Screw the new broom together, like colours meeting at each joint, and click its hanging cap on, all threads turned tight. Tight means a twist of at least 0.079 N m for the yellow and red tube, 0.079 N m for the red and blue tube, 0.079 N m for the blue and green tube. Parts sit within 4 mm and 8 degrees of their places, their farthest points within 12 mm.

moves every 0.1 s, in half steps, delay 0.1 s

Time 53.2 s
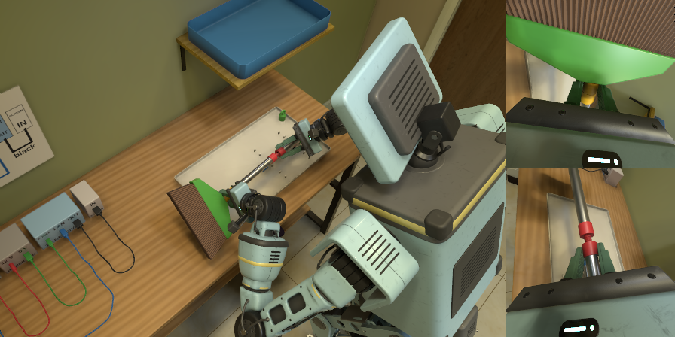C554 R537783473419556483446439558025e653775501 L493782428445563555455422544026e519787331

R507500508
R506502505
hold
hold
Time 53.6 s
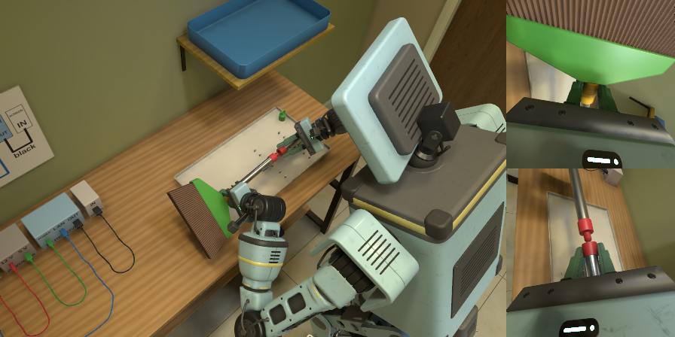C554 R538783474419556483446439558025e654774502 L493782428445563555455422544026e519787331

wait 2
R502500501
R504498504504500502500
R507500508509500509500
R507500508520500519500e530510493
R505500507529500530500e538520481
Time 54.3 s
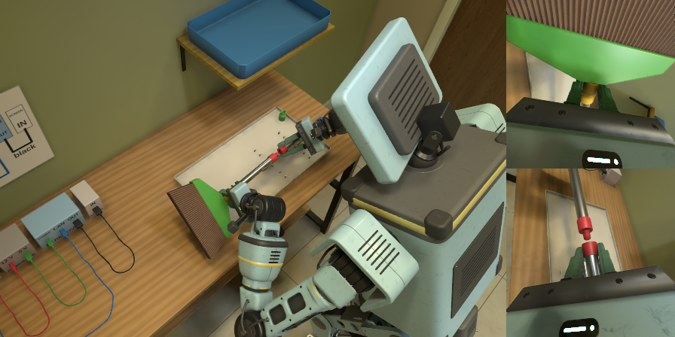C554 R539783475417554485448436556025e656775501 L493782428445563555455422544026e519787331

R504498504537502538500e543532468
R504498502540502540500
R504498502536502536500
R502498501527500527500
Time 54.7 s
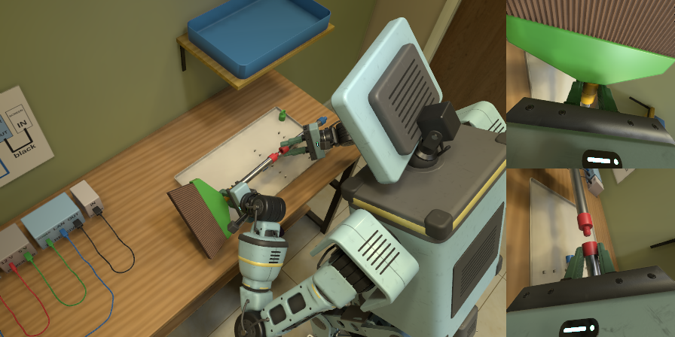C554 R540783476406534497467413537025e665781496 L493782428445563555455422544026e519787331

R501498503517500515500
R502500501508500506500
hold
R500500500
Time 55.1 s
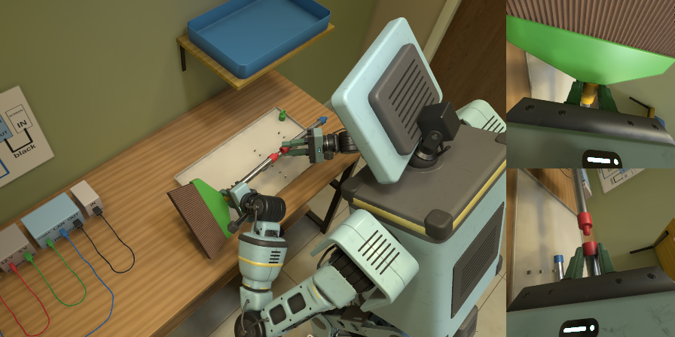C554 R540783476402521500480405524025e669785490 L493782428445563555455422544026e519787331

hold
hold
hold
R496498494499502502500
R490496488
